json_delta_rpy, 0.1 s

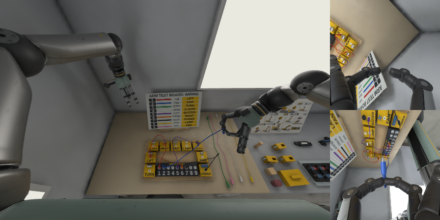R 396 -269 359, -16 64 -75, -97 -26 -1, 0, tips 0 -9 130, 23 104 128, 0 4 131, -23 104 128. L 659 238 339, 0 -1 -100, 82 57 0, 16, tips 0 18 129, 23 -103 129, 0 -16 131, -23 -103 129. Base. Head 0 49. Camera 134 -1 804, 66 0 -75, 0 -100 0

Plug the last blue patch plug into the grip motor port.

{"right": {"position": {"x": 17.2, "y": 1.1, "z": -12.6}, "rotation": {"roll": -0.3, "pitch": 0.2, "yaw": 2.1}}, "left": {"position": {"x": -0.4, "y": -0.2, "z": 0.3}}}
